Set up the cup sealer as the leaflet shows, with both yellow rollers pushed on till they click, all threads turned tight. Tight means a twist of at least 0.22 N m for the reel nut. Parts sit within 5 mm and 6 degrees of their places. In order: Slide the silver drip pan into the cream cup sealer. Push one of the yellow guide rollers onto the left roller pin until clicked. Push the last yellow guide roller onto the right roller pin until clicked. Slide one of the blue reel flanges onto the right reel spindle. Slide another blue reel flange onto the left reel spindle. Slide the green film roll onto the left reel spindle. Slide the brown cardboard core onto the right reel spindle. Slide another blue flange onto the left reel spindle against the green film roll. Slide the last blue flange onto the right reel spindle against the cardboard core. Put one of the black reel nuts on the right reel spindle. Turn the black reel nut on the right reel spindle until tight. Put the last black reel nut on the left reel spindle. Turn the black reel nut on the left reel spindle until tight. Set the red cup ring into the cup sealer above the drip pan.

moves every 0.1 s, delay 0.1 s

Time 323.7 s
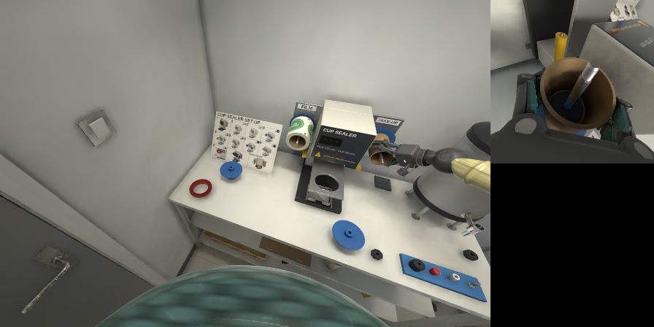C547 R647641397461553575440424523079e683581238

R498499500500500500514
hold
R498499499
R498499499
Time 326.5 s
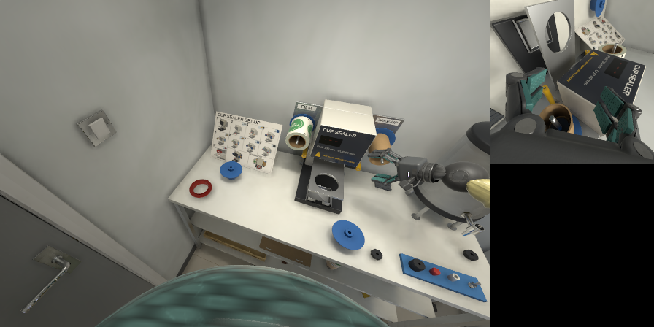C547 R617636371453556568474417550093e683582218

R440509513488502511500
R442510516488502509500
R443511518489502509500
R445512518489503509500
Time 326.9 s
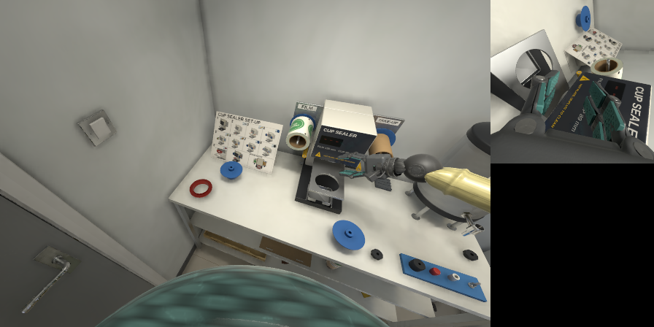C547 R596639377447560561486424563055e685581239

R447512519489503509500
R447512520489503508500
R445513521489504508500
R443513522489504508500
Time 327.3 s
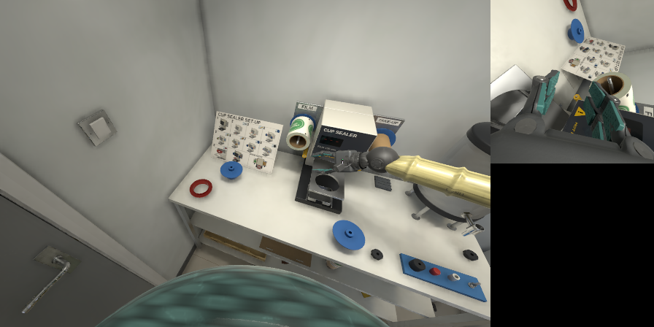C547 R569646387442563552501437577055e679579265

R444514521489505508500
R445515521489506508500
R446516521490506507500
R446517521490506507500
